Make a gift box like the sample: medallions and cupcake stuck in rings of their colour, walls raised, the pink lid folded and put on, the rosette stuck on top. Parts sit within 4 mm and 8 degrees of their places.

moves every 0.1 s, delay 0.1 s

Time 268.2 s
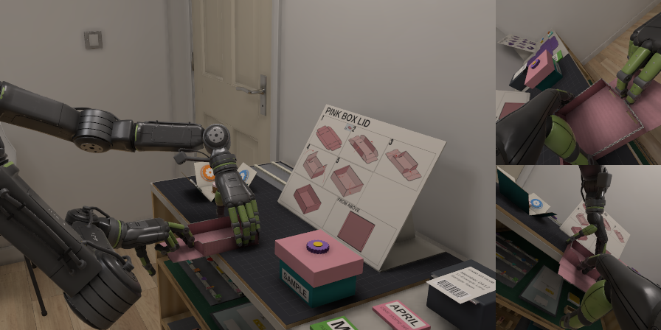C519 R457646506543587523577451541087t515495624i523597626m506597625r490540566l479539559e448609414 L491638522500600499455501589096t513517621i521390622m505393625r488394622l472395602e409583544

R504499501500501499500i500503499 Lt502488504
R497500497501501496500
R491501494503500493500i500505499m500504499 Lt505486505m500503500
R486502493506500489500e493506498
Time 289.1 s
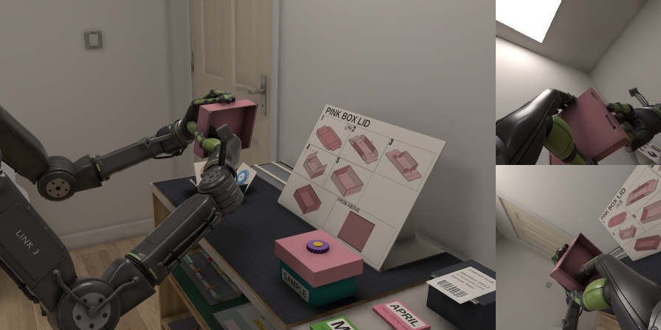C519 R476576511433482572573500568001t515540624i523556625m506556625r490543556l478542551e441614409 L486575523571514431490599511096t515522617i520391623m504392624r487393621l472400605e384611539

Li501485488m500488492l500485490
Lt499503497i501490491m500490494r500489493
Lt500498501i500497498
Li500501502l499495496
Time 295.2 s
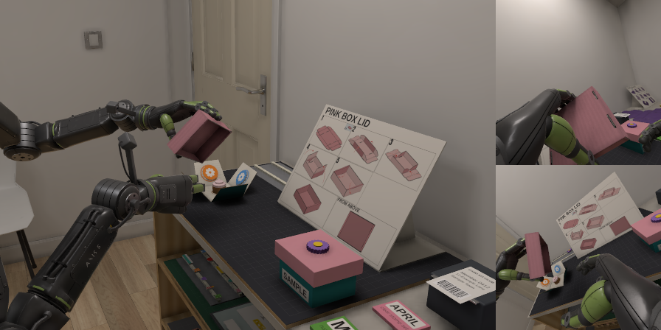C519 R456603505484534593599505515083t515498624i523596625m506596625r490540566l479539559e404626400 L469585543562557447427568488096t515516622i522389622m504391624r487390620l473400605e347588578

R478516502489512496500e461503517 L477511527496488529500e484480511
R486510501493509497500e478500509 L476512530496486533500t499491503r500501500
R494504499 L476512531496485534500
L476513531497485534500
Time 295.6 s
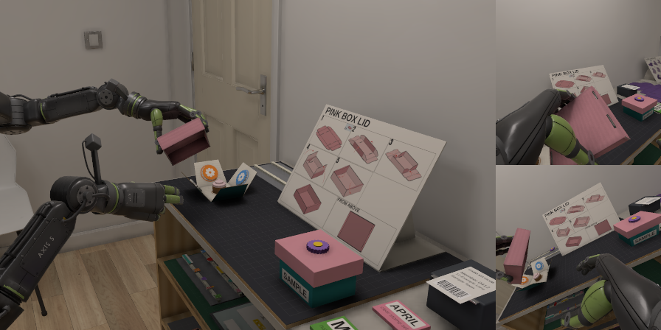C519 R449610506501547588600501499083t515498624i523596625m506596625r490540566l479539559e392627405 L458591556542577452410530469096t515516622i522389622m504391624r487390620l473400604e342578583

L476514531497486534500
L476514531496486533500
L477514530497487532500
L481511524498490527500
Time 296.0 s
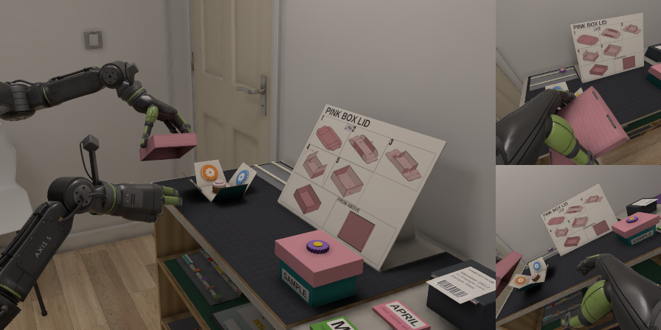C519 R449610506501547588600501499083t515498624i523596625m506596625r490540566l479539559e392627405 L446598570511587452416483449096t515516622i522389622m504391624r487390620l473399604e347572585

L487508516498493519500
L492505508499496511500
hold
R499499499
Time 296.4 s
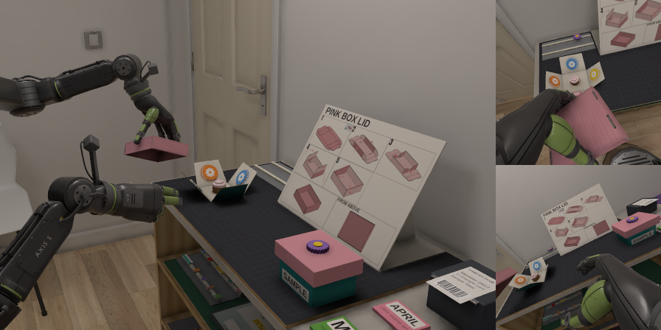C519 R449610506501547588600501499083t515498624i523596625m506596625r490540566l479539559e393627405 L440601577494586450428461442096t515516622i522389622m504391624r487390620l473399604e351571585

L500498498500500500500
hold
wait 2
Lt500491503i499506503r501500500
R500499498 L500499498
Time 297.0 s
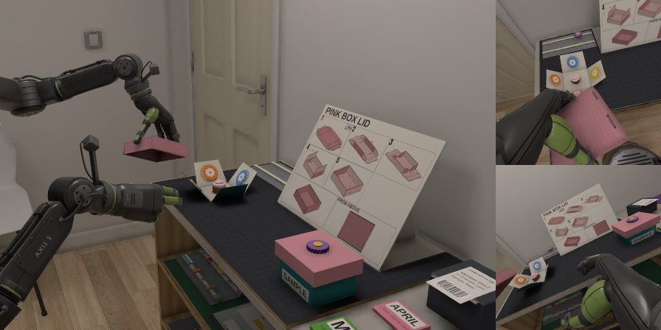C519 R449610506501547588600501499083t515498624i523596625m506596625r490540566l479539559e392627405 L440601576494586450428461442096t515516622i522389622m504391624r487390620l473399604e351571585

L501499497
R500499498
hold
hold
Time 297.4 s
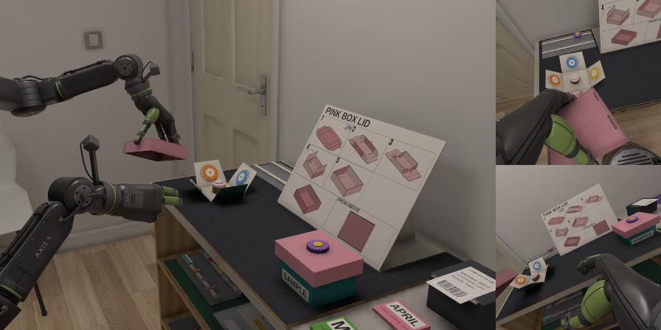C519 R449610506501547588600501499083t515498624i523596625m506596625r490540566l479539559e393627405 L441601576494586450428461442096t515516622i521389622m503391624r488390620l473399604e352571585

hold
B503505496
B509514489
R500499501499500500500 B515525481
B521535475
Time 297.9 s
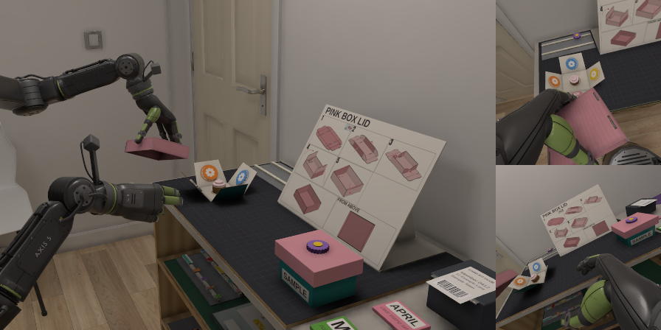C519 R450610507503547588600501497083t515498624i523596625m506596625r490540566l479539559e392627410 L443601577493587450427462444096t515516622i521389622m503391624r488390620l473399604e356571592

B526542469
B530548464
B532552460
L501499499 B534554459
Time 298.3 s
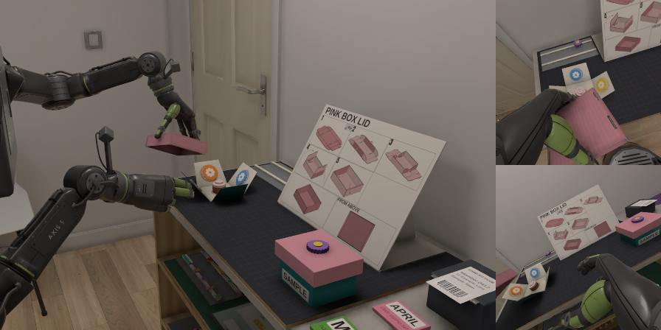C519 R457610522511548587599501487083t515498624i523596625m506596625r490540566l479539559e389627432 L457601593488586451422461451096t515516622i521389622m503391624r488390620l473399604e372571616

B534554459
B533552460
B531548462
B528543467
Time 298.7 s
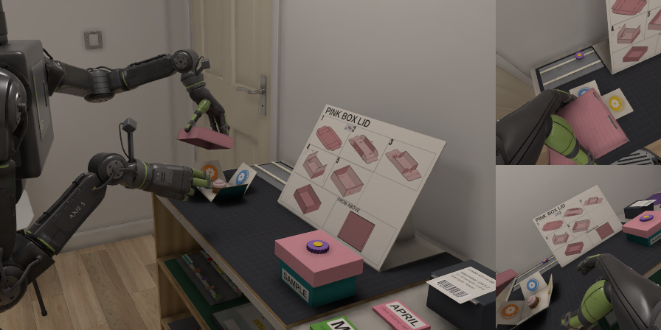C519 R467610537522548585597501475083t515498624i523596625m506596625r490540566l479539559e389627455 L476602608482586453416461461096t515516622i521389622m503391624r488390620l473399604e395571640

B523537472
B517528479
B511518486
B505508494
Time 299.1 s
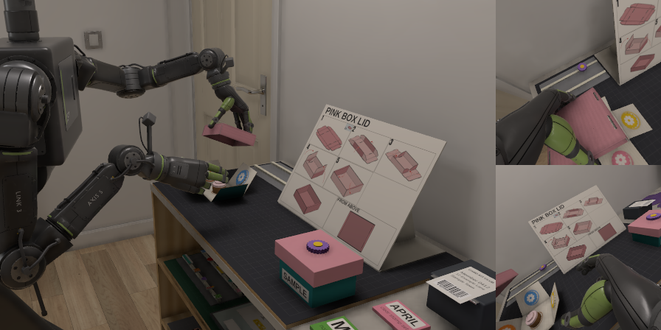C519 R475610546528548583594501467083t515498624i523596625m506596625r490540566l479539559e390627468 L490602616478586454414461468096t515516622i521389622m503391624r488390620l473399604e409571653

hold
hold
hold
hold
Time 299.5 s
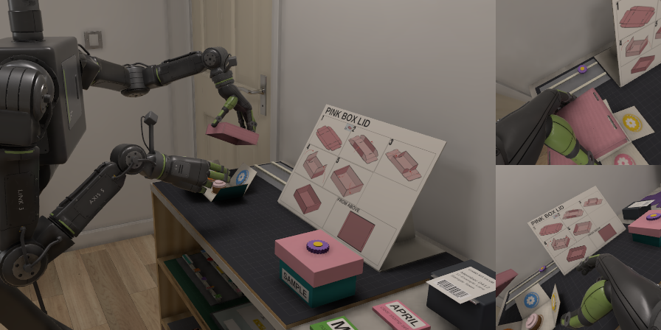C519 R475610545529547583594501467083t515498624i523596625m506596625r490540566l479539559e390627469 L490601615478586455413461468096t515516622i521389622m503391624r488390620l473399604e409571653

hold
hold
R499499498
hold
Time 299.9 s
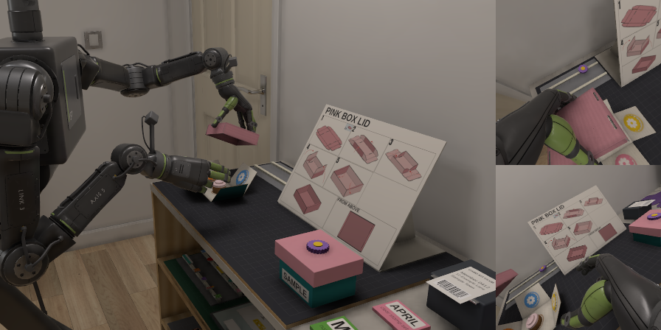C519 R476610547529548583594501467083t515498624i523596625m506596625r490540566l479539559e390627469 L490602616478586454413461469096t515516622i521389622m503391624r488390620l473399604e409571653

hold
R498504503e503500497 L499504501499499498500
R497511509e505500493 L498510504497498497500
R494520517e505500493 L497515505496497497500
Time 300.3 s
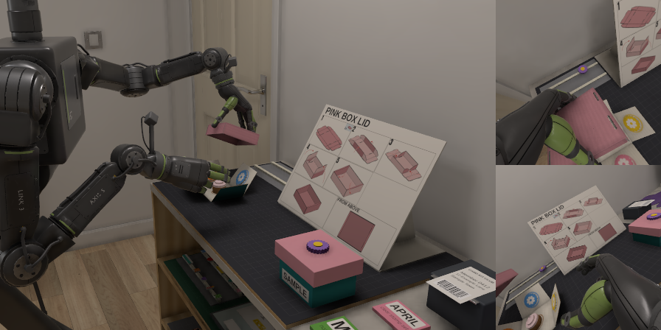C519 R475612547529548583594501467083t515498624i523596625m506596625r490540566l479539559e391627467 L490603616480586453413462468096t515516622i521389622m503391624r488390620l473399604e406571654

R492528523e505500495 L497517505497497497500
R492532526e509500498 L498514502498498498500
R494532527e508501504 L499509500
R497527524500500499500e503501512
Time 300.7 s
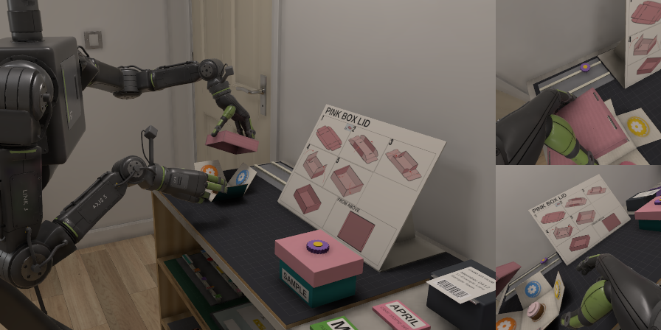C519 R472624558529548583594501467083t515498624i523596625m506596625r490540566l479539559e394627467 L490610618484585449413464467096t515516622i521389622m503391624r488390620l473399604e402573655

R499519520e499501516
R500511514e500500514
R501505507
R501501502
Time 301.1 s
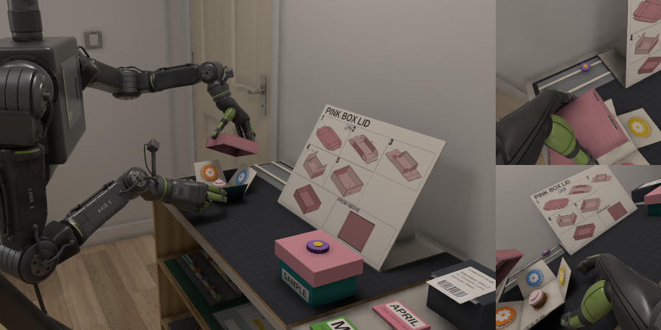C519 R472632566529548583594500467083t515498624i523596625m506596625r490540566l479539559e394627472 L490610618484585449413464467096t515516622i521389622m503391624r488390620l473399604e402573654

hold
hold
hold
Re508500497
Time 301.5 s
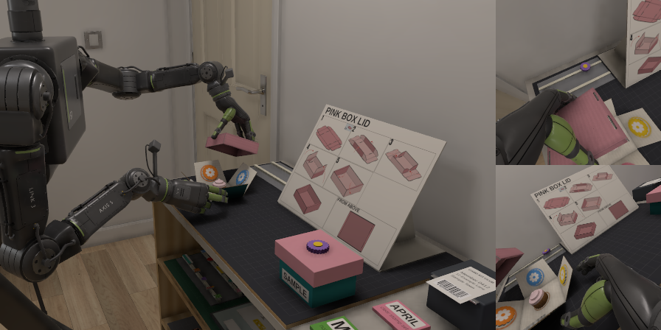C519 R472632567529548583594500467083t515498624i523596625m506596625r490540566l479539559e394627472 L490610618484585449413464467096t515516622i521389622m503391624r488390620l473399604e402573654

Re522500488
R500498499e533498483
Re537495483
Re538493485 Lt500491503i499506502m501503501
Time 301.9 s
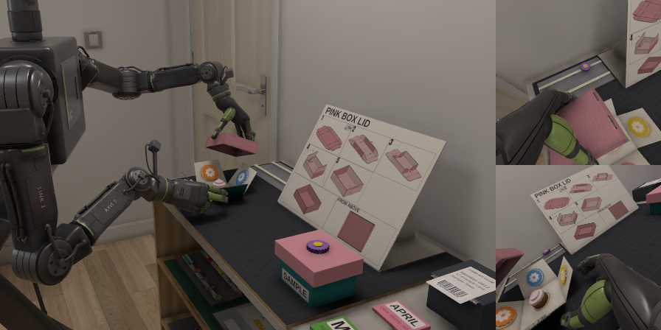C519 R472632567530548583594500466083t515498624i523596625m506596625r490540566l479539559e406626466 L490610618484585449413464467096t515516622i521389622m503391624r488390620l473399604e402573654

Re538492487
Re538490489
R499498500e538487491 Li500501500
R500498500e533487495 L499501499500500499500t499493502i501501500m500507501l499500500
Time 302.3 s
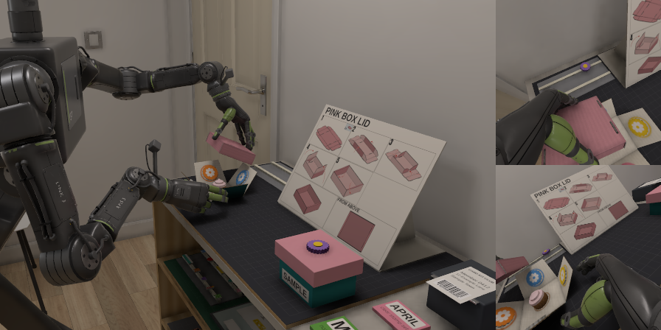C519 R472632567529548583594500466083t515498624i523596625m506596625r490540566l479539559e422622461 L490610618484585449413464467096t515511623i520398625m504392625r488390620l473399604e402573655

R501499502e519492500 L499509499t500491503i501501501m500504501l499501501
R501500504e507498505 L499517499500500499500t500493502i501502501m500503501l500502501
R501499505e502500506 L499518499t500497500i500501500m500505500r500506502l500503501
Re501500504 L499510499t500500499i500503500m500504500r500511502
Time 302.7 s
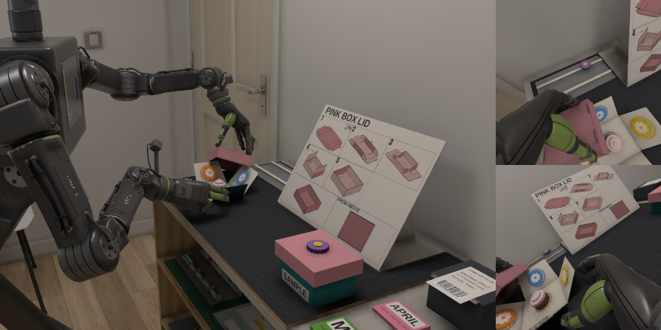C519 R473632568529548583594500467083t515498624i523596625m506596625r490540566l479539559e427620462 L490617618486585449412465467089t515502626i521400626m504397626r488391620l472402605e401575654

Li500502499
Lt500500499i500502499m500505500
Lt500498501i500499500m500502500r499504500
Lt500492501i500502501m500503500
